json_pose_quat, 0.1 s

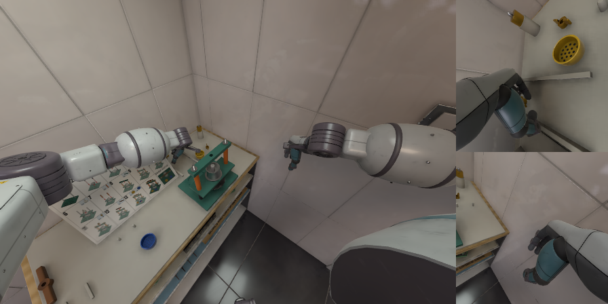R 476 -398 1033, 0 0 -100, 91 -42 0, 48, tips 21 23 153, 34 92 154, 10 92 155. L 792 134 860, -7 52 -85, -98 11 15, 18, tips 24 -31 133, 25 -84 135, 9 -54 93. Base. Head -15 46. Camera 120 -20 1540, 67 -18 -72, -26 -97 0
{"right": {"position": [0.476, -0.398, 1.033], "rotation": [0.002, 0.843, 0.538, 0.001], "gripper": 0.048, "thumb": [0.021, 0.023, 0.153], "index": [0.034, 0.092, 0.154], "middle": [0.010, 0.092, 0.155]}, "left": {"position": [0.792, 0.134, 0.860], "rotation": [0.149, -0.628, 0.728, 0.230], "gripper": 0.018, "thumb": [0.024, -0.031, 0.133], "index": [0.025, -0.084, 0.135], "middle": [0.009, -0.054, 0.093]}, "base": [0.000, 0.000, 0.000], "head": [-0.261, 0.798]}

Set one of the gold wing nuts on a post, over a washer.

{"right": {"position": [0.476, -0.399, 1.033], "gripper": 0.049}, "left": {"position": [0.803, 0.126, 0.876], "rotation": [0.141, -0.644, 0.715, 0.231], "index": [0.026, -0.085, 0.135]}}
